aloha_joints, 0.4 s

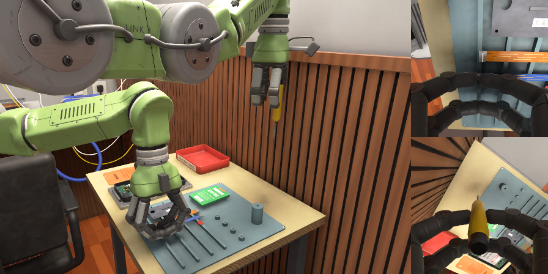R joints -12 36 36 46 106 164 -90, 627 -86 1061, 0 0 -100, -89 -46 0, 11, tips 19 -14 130, 18 13 131, -18 6 130, -18 -6 130. L joints -34 -19 47 73 148 120 -14, 370 -45 838, -4 -16 -99, 99 -14 -2, 2, tips 18 7 131, 18 -11 131, -18 -5 130, -18 5 130. Torso joints 770. Base. Camera 116 -478 1218, 61 72 -34, 76 -65 0
[-0.596, -0.340, 0.819, 1.281, 2.581, 2.099, -0.237, 0.02, 0.018, 0.007, 0.131, 0.018, -0.011, 0.131, -0.018, -0.005, 0.130, -0.018, 0.005, 0.130, -0.202, 0.625, 0.637, 0.799, 1.843, 2.862, -1.573, 0.09, 0.019, -0.014, 0.130, 0.018, 0.013, 0.131, -0.018, 0.006, 0.130, -0.018, -0.006, 0.130, 0.770, 0.000, 0.000, 0.000]

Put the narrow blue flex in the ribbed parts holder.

[-0.594, -0.337, 0.805, 1.280, 2.594, 2.079, -0.228, 0.00, 0.018, 0.001, 0.126, 0.018, -0.001, 0.125, -0.018, 0.005, 0.124, -0.018, -0.005, 0.124, -0.202, 0.626, 0.635, 0.799, 1.843, 2.861, -1.572, 0.00, 0.018, -0.006, 0.126, 0.021, -0.002, 0.122, -0.018, -0.005, 0.122, -0.018, 0.006, 0.122, 0.770, 0.000, 0.000, 0.000]
